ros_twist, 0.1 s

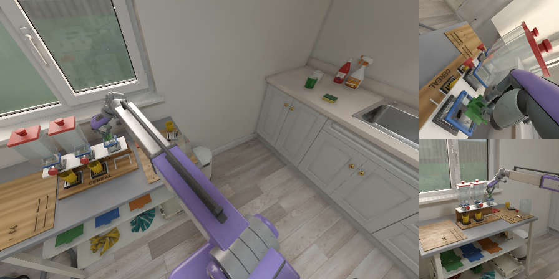R 865 197 273, 29 -1 -96, 17 99 4, 0, tips 15 41 122, 24 54 121, 6 54 122, -8 28 65, -17 31 57. Base. Camera 23 125 874, 58 -41 -71, -58 -82 0

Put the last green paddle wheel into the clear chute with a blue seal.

twist: {linear: {x: 0.003, y: 0.003, z: -0.021}, angular: {x: -0.04, y: 0.01, z: 0.14}}
gripper: {position: 0.000}
thumb: {thumb_x: 0.000, thumb_y: 0.000, thumb_z: 0.000}
index: {index_x: 0.000, index_y: 0.000, index_z: 0.000}
middle: {middle_x: 0.000, middle_y: 0.000, middle_z: 0.000}
ring: {ring_x: 0.000, ring_y: 0.000, ring_z: 0.000}
little: {little_x: 0.000, little_y: 0.000, little_z: 0.000}
cmd_vel: {linear: {x: 0.000, y: 0.000}, angular: {z: 0.00}}
